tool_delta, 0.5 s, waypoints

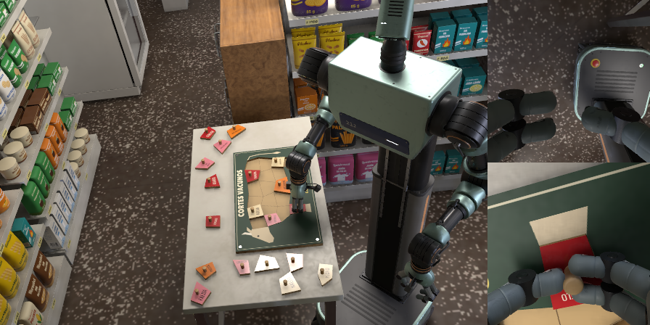R 27 1533 1273, -4 100 -3, -17 -4 -98, 2, tips 0 -11 129, 12 8 130, -12 9 131. L 361 1475 842, 0 100 0, -74 0 67, 18, tips 0 18 129, 12 -17 131, -12 -17 131. Base. Camera 2375, -9 70 71, 99 12 0

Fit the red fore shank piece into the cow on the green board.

R500500500500500500511t500495500i500507500m500505500 L501501500500500501501t500500500i500500500m500500500 B500500500
